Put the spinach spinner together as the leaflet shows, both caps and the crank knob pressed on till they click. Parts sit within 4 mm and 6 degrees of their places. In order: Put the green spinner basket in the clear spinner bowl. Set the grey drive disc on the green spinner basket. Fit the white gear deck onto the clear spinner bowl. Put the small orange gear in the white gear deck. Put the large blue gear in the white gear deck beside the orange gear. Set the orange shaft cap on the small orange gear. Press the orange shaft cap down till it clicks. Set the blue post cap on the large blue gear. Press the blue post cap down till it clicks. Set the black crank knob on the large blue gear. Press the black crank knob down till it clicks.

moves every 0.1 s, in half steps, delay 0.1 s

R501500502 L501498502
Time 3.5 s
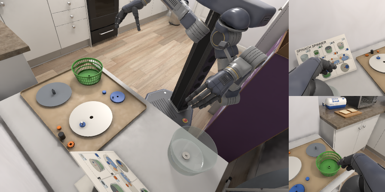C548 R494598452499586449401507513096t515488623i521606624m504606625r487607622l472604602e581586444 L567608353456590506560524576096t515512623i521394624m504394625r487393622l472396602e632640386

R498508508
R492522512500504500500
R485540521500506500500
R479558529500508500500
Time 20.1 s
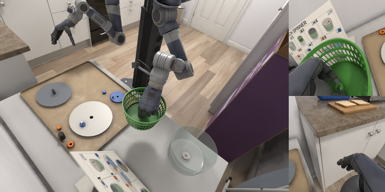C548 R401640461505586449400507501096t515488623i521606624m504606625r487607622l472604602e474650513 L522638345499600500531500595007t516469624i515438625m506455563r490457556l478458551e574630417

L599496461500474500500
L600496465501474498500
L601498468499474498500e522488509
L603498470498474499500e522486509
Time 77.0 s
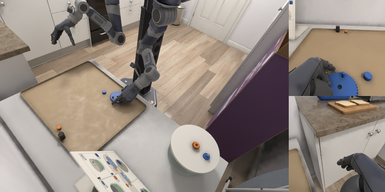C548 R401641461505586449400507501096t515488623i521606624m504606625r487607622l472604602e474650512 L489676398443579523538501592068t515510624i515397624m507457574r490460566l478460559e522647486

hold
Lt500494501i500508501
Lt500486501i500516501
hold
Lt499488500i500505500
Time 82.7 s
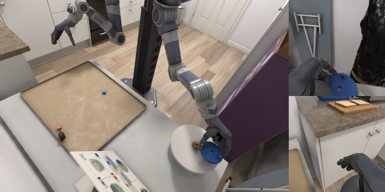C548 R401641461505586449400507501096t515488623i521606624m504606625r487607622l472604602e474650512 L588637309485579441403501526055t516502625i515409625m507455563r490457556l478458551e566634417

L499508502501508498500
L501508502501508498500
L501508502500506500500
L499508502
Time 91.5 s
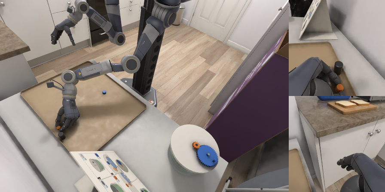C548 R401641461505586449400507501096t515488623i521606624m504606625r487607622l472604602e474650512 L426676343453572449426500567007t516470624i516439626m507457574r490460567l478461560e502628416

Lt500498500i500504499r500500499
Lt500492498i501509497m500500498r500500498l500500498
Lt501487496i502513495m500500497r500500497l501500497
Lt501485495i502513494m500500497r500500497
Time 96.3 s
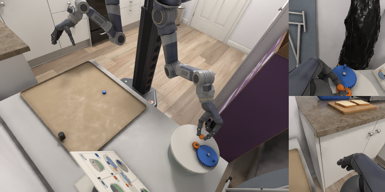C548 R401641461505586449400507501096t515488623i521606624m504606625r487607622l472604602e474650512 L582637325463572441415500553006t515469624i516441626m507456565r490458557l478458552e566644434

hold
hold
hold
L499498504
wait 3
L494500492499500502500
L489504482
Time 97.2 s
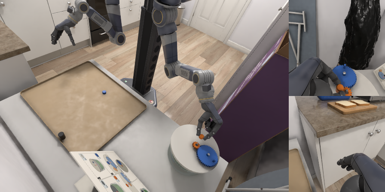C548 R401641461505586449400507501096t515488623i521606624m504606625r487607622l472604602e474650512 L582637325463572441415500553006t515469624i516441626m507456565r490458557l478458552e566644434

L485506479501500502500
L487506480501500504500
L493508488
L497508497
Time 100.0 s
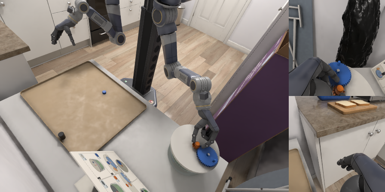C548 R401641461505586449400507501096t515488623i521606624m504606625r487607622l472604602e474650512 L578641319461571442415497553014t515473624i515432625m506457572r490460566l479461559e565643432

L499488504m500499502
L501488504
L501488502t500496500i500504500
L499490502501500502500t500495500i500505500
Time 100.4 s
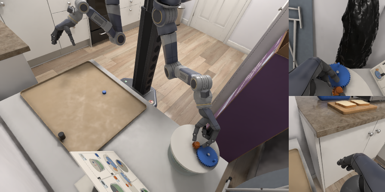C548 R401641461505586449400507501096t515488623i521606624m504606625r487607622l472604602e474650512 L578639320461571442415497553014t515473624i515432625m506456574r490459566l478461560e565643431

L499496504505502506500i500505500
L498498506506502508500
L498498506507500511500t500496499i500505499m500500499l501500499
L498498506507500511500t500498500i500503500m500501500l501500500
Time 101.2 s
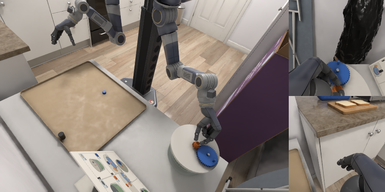C548 R401641461505586449400507501096t515488623i521606624m504606625r487607622l472604602e474650512 L578639320454571446416486553002t515466624i516440626m506457574r490459566l479461559e567641428

Lt500495500i501506500
Lt500494500i500505500
Li501505500
Lt500495500i501505500
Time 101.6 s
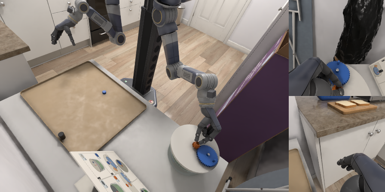C548 R401641461505586449400507501096t515488623i521606624m504606625r487607622l472604602e474650512 L578638320454571446416486553000t515462625i516445626m506456574r490459566l479461559e567641428

L499502504t500498499i500502499
L499508504t501493498i501507498m500500499r500500499l500500499
L501510502t501489496i502511496m500500497r500500497l500500497
L501510502t500495499i501505499
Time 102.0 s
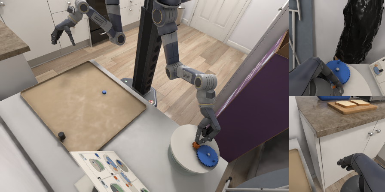C548 R401641461505586449400507501096t515488623i521606624m504606625r487607622l472604602e474650512 L578639320454571446416486553000t515459624i517448625m506456574r490459565l479461559e567641429

L499512504m500500497r500500497l501500497
L497516503i500503499m500500497r500500497l500499498e502502507
L497520503m500500497
L497524503i500502499r499499498
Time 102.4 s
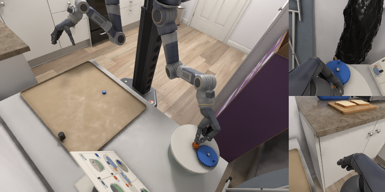C548 R401641462505586449400507501096t515488623i521606624m504606625r487607622l472604602e474650512 L578640321455570445416487553000t515461625i518451625m506456570r490460561l479461555e567641430

L497528503
L495532503t500494498r500499500
L495536503t501490496i501504498
L495540503t501486495i501508497m500500498r500499499l500499499
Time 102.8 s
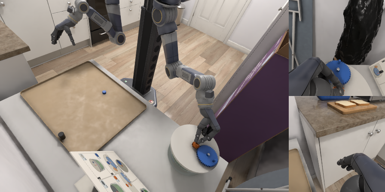C548 R401641462505586449400507501096t515488623i521606624m504606625r487607622l472604602e474650513 L578640321455569444416488553000t515462625i518452624m506456568r490459560l479460555e566642431

L493542502m500500497r500499497l500499498
L493546502m500500497
L493550502t501485495i500508497m500500497r500499497l500499498
L491554503m500499498l500499498
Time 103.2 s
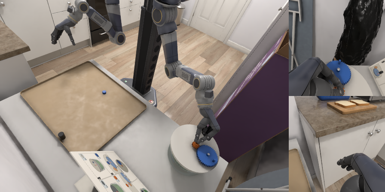C548 R400641462505586449400507501096t515488623i521606624m504606625r487607622l472604602e474650513 L578641321455569443416489553000t515462625i519453624m507456565r490458558l478459553e566642431

L491560503m500499498
L504504495500500500500t501488497i499502499
L504504495502500501500t501491498i499498500m500501503r500501503l501501502
Lt501488497i500505498m500501505r500502504l501502504
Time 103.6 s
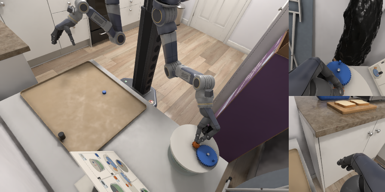C548 R401641461505586449400507501096t515488623i521606624m504606625r487607622l472604602e474650512 L579640320455568442416490553000t514461625i517452625m507455564r490457557l478458552e565643431

Lt502483495i502510496m500500503r500501502l501501502
Lm500499499r500499499l500500499
Lm500500497r500499497
Lt502486495i501509496m500500497l500499498
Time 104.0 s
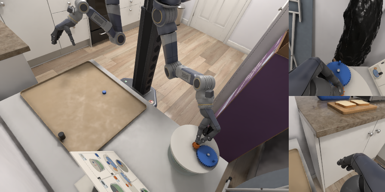C548 R401641462505586449400507501096t515488623i521606624m504606625r487607622l472604602e474650512 L579640320455568442416490553000t514460625i518451625m507455566r490458559l479459553e565643431

L499500502i501509497
L501490504
L504474507t502486495i501511496r499499499
L505460510t502489496i500510496
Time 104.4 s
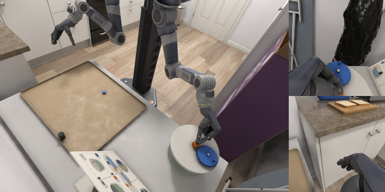C548 R401641461505586450400507501096t515488623i521606624m504606625r487607622l472604602e474650512 L579639320455569443416489553000t514458625i518449626m507456564r490458557l478459552e566642431

L497454518500506500500t502491497i500507497m500500501r499500500
L480454525498514499500t503493498i501504499m500500502r500501502l501501501
L453468530499522498500t503497499i500497501m500501504e505502510
L427488535499532498500t502508500i498486502m500500506r500500504l501503503e499508518
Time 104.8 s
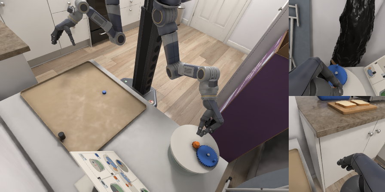C548 R401640461505586449400507501096t515488623i521606624m504606625r487607622l472604602e474650512 L576630325451568445420490559000t513461625i517451625m507456565r490458558l479459552e568641429

L416498537499538498500t502517499i498479500m500501508r500503505l500500504
L411500538497538497500t501517500i498479500m500500506r500501507l500501504
L411502540497538497500i499487498m500500504r500501505
L413506539498538499500t500505500r500500502l500500502
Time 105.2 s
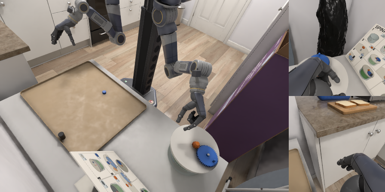C548 R401641461505586449400507501096t515488623i521606624m504606625r487607622l472604602e474650512 L557630333440569459439493579017t515476625i515431626m507456573r490460564l478461557e565644434

L420512539498538499500r500500501l500500502
L426516538499538498500e490510520
L432518538499536498500
L436522539499536498500l501500501
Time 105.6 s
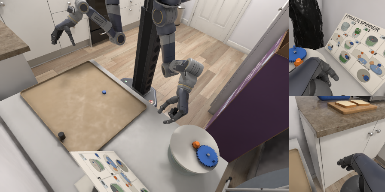C548 R401641461505586449400507501096t515488623i521606624m504606625r487607622l472604602e474650513 L539633342432570477463495593021t515478625i515428625m507456574r490460566l478461559e562647438

L432528545499538498500
L430528546497538497500
L429530550496538499500
L427532555498538499500
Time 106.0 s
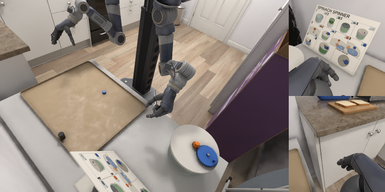C548 R401641461505586449400507501096t515488623i521606624m504606625r487607622l472604602e474650513 L524639352430571496491497600021t515479625i515428625m507456574r490460566l479461560e557649443

L429530556499536498500
L432530555499536498500e485506521
L435530558499538498500
L437530558499538498500
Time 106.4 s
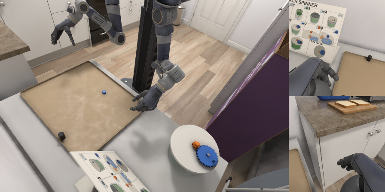C548 R401641461505586449400507501096t515488623i521606624m504606625r487607622l472604602e474650513 L508646365433572515519498598021t515479625i515428625m507456574r490460566l479461560e552651448

L436528560497536497500
L437530563497536497500
L437530565499538498500
L434530566499538498500
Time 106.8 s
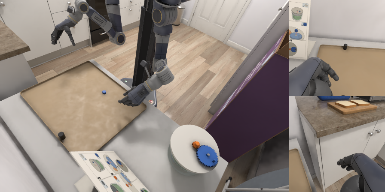C548 R401641461505586449400507501096t515488623i521606624m504606625r487607622l472604602e474650513 L495654379441574531546499589021t515479625i515428625m507456574r490460566l479461560e548653453

L438530561499534498500
L442528554499530498500
L448526547498518499500
L454524541
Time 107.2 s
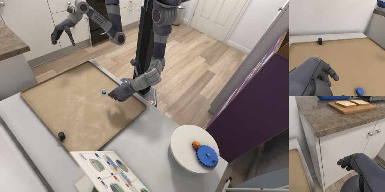C548 R401641461505586449400507501096t515488623i521606624m504606625r487607622l472604602e474650513 L482660393452576544567499575021t515479625i515428625m507456574r490460566l479461560e545653456

L463518533
L472512523500500500500
L486508512
L497502503
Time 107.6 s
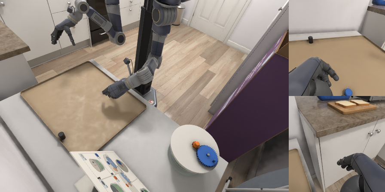C548 R401641462505586449400507501096t515488623i521606624m504606625r487607622l472604602e474650513 L474664399452576544567499574021t515479625i515428625m507456574r490460566l479461560e540653463

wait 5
L502500501
hold
hold
L496510507
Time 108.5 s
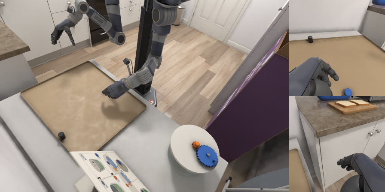C548 R401641461505586449400507501096t515488623i521606624m504606625r487607622l472604602e474650513 L474664399452576544567499574021t515479625i515428625m507456574r490460566l479461560e540653463

L490524514
L484534518498500499500
L482536520
L484530518
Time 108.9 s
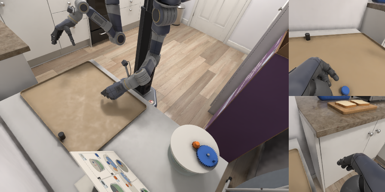C548 R401641461505586449400507501096t515488623i521606624m504606625r487607622l472604602e474650513 L471671402452576544567500574021t515479625i515428625m507456574r490460566l479461560e536653469

L490522514e482496518
L493516510
L494512507
L496506505
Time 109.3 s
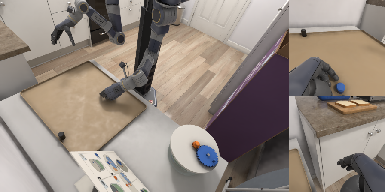C548 R401641461505586449400507501096t515488623i521606624m504606625r487607622l472604602e474650513 L469675404452576544567500574021t515479625i515428625m507456574r490460566l479461560e534652472

L499502502
Lt499495500i500504500
Lt500487500i501512500
Lt499487500
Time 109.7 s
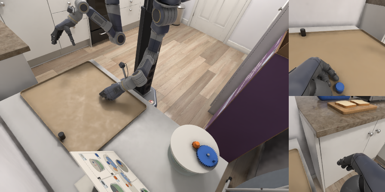C548 R401641461505586449400507501096t515488623i521606624m504606625r487607622l472604602e474650513 L468676404452576544567500574019t516477625i515430626m507456574r490460566l479461560e533652473

Lt499496500i500506500
Lt499494498i500506498m500500499r500500499l500500499
Lt500489496i502511496m500500497r500500497l500500497
Lt500485495i502513495
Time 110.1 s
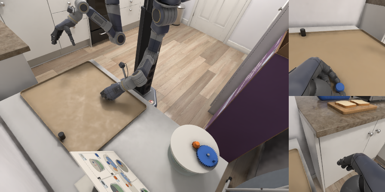C548 R401641461505586449400507501096t515488623i521606624m504606625r487607622l472604602e474650513 L468676404452576544567500574008t516470625i515437626m507456574r490460566l479461559e534652473

Lt500488496i502510497m500500497r500500497l501499497
Lt499492498i500507498m500500497r500500497l501499498
Lt499494499i500506499m500500497l501499498
Lm500500497r500500497l500500498
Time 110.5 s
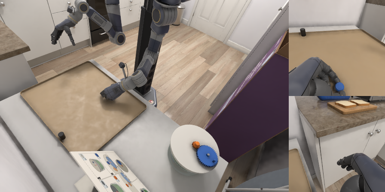C548 R401641461505586449400507501096t515488623i521606624m504606625r487607622l472604602e474650513 L468676404452576544567500574007t516469624i515437625m507456570r490460562l479460555e533652473

L501498502m500500497l500500498
L501488502t500491498i501507498m500500497r500499498
L502476501t500493498i501506498m500500497l500499499
L506462493500496500500
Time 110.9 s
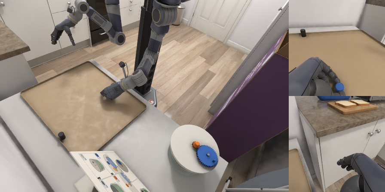C548 R401641461505586449400507501096t515488623i521606624m504606625r487607622l472604602e474650513 L469674404452576544567500574008t516469625i515437625m507456566r490460559l479460553e534652473

L514448488500492500500r500499499
L528442475500482500500r500499499
L541440460500470500500
L547440454500464500500
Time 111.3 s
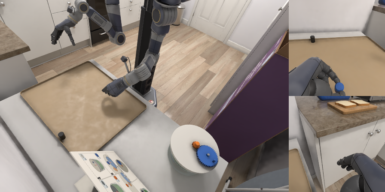C548 R401641461505586449400507501096t515488623i521606624m504606625r487607622l472604602e474650513 L473663399448576538559500581008t516469624i515437625m507456565r490458558l478459553e535653470

L550440452500464500500
L550438450500466500500
L553438447500466500500
L556438446500464500500
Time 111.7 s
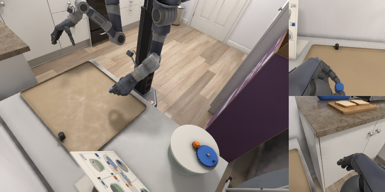C548 R401641461505586449400507501096t515488623i521606624m504606625r487607622l472604602e474650513 L483649387440576523535499594008t516469624i515437625m507456565r490458558l478459553e539653465

L556440446500464500500
L556446446500464500500e545494447
L555456450500464500500e543492454
L555466454500464500500
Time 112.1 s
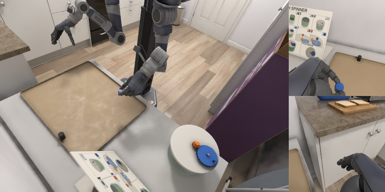C548 R401641461505586449400507501096t515488623i521606624m504606625r487607622l472604602e474650513 L496637374436577505508499600008t516469624i515437625m507456565r490458558l478459553e547653453

L552474457499464502500
L552484459500464500500
L554492460500464500500
L559498457500464500500
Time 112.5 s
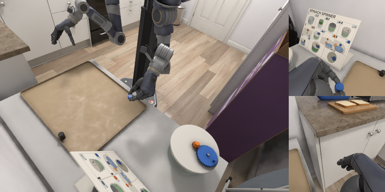C548 R401641461505586449400507501096t515488623i521606624m504606625r487607622l472604602e474650513 L507632363437576488480499598008t516469624i515437625m507456565r490458558l478459553e552651447

L566500455499464498500
L573500453499464498500
L574500453500464500500e518492482
L577500452500464500500e521490479
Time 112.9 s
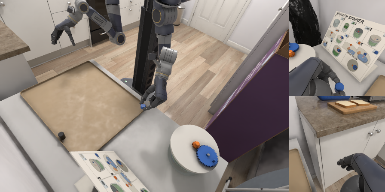C548 R401641461505586449400507501096t515488623i521606624m504606625r487607622l472604602e474650513 L523633352443577471454499589008t516469624i515437625m507456565r490458558l478459553e553650444

L581498453500462500500e517490478
L580498457500462500500t501493498i501507498e515490477
L577498460499464498500e515490477
L576500462499464498500e513490477
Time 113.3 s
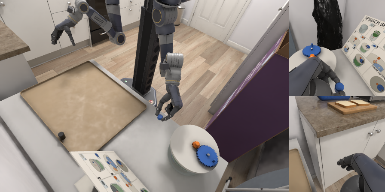C548 R401641461505586449400507501096t515488623i521606624m504606625r487607622l472604602e474650513 L541633340453577456431499572008t516469624i515437625m507456565r490458558l478459553e558648439

L578500463500464500500i501506499e514488475
L579498465500464500500e515484471
L581498466501462498500e515484471
L586500465501462498500i501507498e515482469
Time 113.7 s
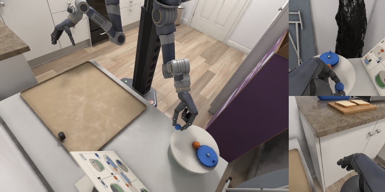C548 R401641461505586449400507501096t515488623i521606624m504606625r487607622l472604602e474650513 L559633331467577445414499551008t516469624i515437626m507456565r490458558l478459553e561645433

L586502465498464499500i501508498e515480469
L577506465498466499500
L566508468500472500500t500491498i501509498r500499499l500500499
L559512470500482500500t500490497i501510497m500499499
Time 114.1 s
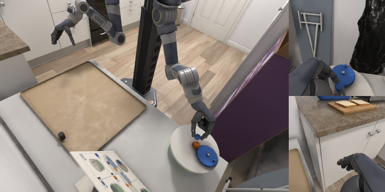C548 R401641461505586449400507501096t515488623i521606624m504606625r487607622l472604602e474650513 L577634322483577439404499526007t516469624i515437626m507456565r490458558l478459553e564641426

L552514472t501488497i502512496r499499498
L542512479t501490497i502510497m500499499l500499499
L527510487t501488497i502511497m500500499
L512504493t500490497i501509497
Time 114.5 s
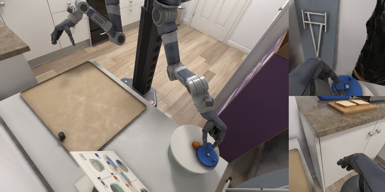C548 R401641461505586449400507501096t515488623i521606624m504606625r487607622l472604602e474650513 L588638316486577438402499521008t516469624i516437625m507455564r490457556l478458551e566638423

Lt500494498i500506498
Lm500500501r500500501l501501501
hold
Lm500500502
hold
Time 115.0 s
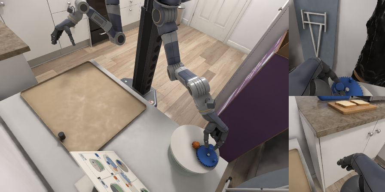C548 R401641461505586449400507501096t515488623i521606624m504606625r487607622l472604602e474650513 L588638315486577438402499521008t516469624i515437625m507455564r490457557l478459552e566637422

L499498504
hold
L499496504
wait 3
L498500491
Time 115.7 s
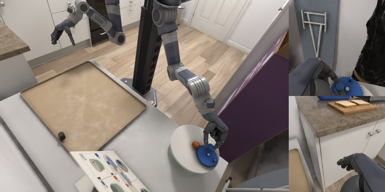C548 R401641461505586449400507501096t515488623i521606624m504606625r487607622l472604602e474650513 L588638315486577438402499521008t516469624i515437625m507455565r490457557l478459552e566637422

L496502480498500499500e506490487
L494502477
L496502480
L498504487
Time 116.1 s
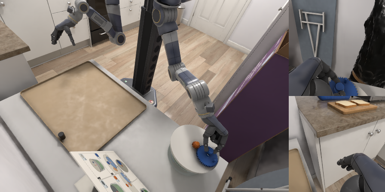C548 R401641461505586449400507501096t515488623i521606624m504606625r487607622l472604602e474650512 L587639311486577437402500521008t516469624i515437625m507455565r490457557l478459552e567636420

L499506496
L500508500498500501500
L499510502
L499510504
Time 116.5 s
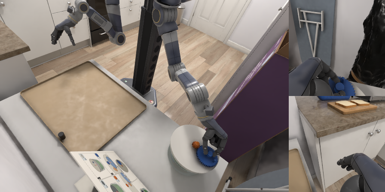C548 R401641461505586449400507501096t515488623i521606624m504606625r487607622l472604602e474650512 L587641309486576437402499521008t516469624i515437625m507455565r490457557l478459552e567635419

L499512504
hold
hold
hold
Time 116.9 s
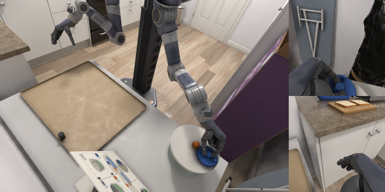C548 R401641461505586449400507501096t515488623i521606624m504606625r487607622l472604602e474650512 L587643309486576437402499521008t516469624i515437625m507455565r490457557l478459552e566636420

Lt500495499i500505499r500500501
Lt500498500i500502500r500500501
Lt500501500i500499500r500500499
L499500502t500502500i500498500r500500499
Lt500503500i500497500
